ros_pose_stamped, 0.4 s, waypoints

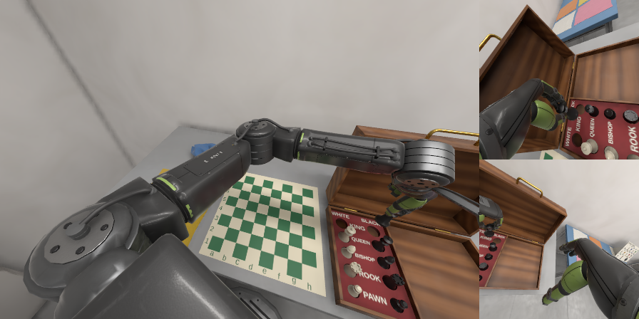R 412 -397 350, 0 0 -100, 100 0 0, 96, tips 15 -12 123, 21 106 124, 4 106 125, -13 107 122, -28 104 102. L 503 -147 154, 0 1 -100, -84 54 0, 9, tips 14 -33 124, 24 -57 126, 6 -56 125, -10 -43 56, -22 -42 51. Base. Head 37 43. Camera 88 47 538, 58 44 -68, 60 -80 0
right_pose: {position: {x: 0.4116, y: -0.3965, z: 0.3497}, orientation: {x: -0.707, y: -0.707, z: 0.000, w: 0.001}}
right_gripper: {position: 0.0960}
right_thumb: {thumb_x: 0.0149, thumb_y: -0.0120, thumb_z: 0.1231}
right_index: {index_x: 0.0211, index_y: 0.1056, index_z: 0.1242}
right_middle: {middle_x: 0.0039, middle_y: 0.1063, middle_z: 0.1253}
right_ring: {ring_x: -0.0125, ring_y: 0.1067, ring_z: 0.1216}
right_little: {little_x: -0.0281, little_y: 0.1044, little_z: 0.1022}
left_pose: {position: {x: 0.5030, y: -0.1473, z: 0.1541}, orientation: {x: -0.479, y: 0.878, z: 0.005, w: 0.005}}
left_gripper: {position: 0.0088}
left_thumb: {thumb_x: 0.0142, thumb_y: -0.0327, thumb_z: 0.1239}
left_index: {index_x: 0.0244, index_y: -0.0572, index_z: 0.1255}
left_middle: {middle_x: 0.0063, middle_y: -0.0557, middle_z: 0.1251}
left_ring: {ring_x: -0.0100, ring_y: -0.0426, ring_z: 0.0561}
left_little: {little_x: -0.0220, little_y: -0.0421, little_z: 0.0509}
base: {forward: 0.0000, left: 0.0000, turn_left: 0.000}
head: {pan: 0.648, tilt: 0.752}

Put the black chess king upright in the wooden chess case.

right_pose: {position: {x: 0.4116, y: -0.3960, z: 0.3499}, orientation: {x: -0.707, y: -0.707, z: 0.000, w: 0.001}}
left_pose: {position: {x: 0.5216, y: -0.1647, z: 0.1049}, orientation: {x: -0.479, y: 0.878, z: 0.001, w: 0.007}}
left_gripper: {position: 0.0000}
left_thumb: {thumb_x: 0.0160, thumb_y: -0.0398, thumb_z: 0.1221}
left_index: {index_x: 0.0231, index_y: -0.0514, index_z: 0.1236}
left_middle: {middle_x: 0.0062, middle_y: -0.0531, middle_z: 0.1239}
left_ring: {ring_x: -0.0102, ring_y: -0.0427, ring_z: 0.0560}
left_little: {little_x: -0.0217, little_y: -0.0422, little_z: 0.0508}
base: {forward: 0.0000, left: -0.0001, turn_left: 0.000}
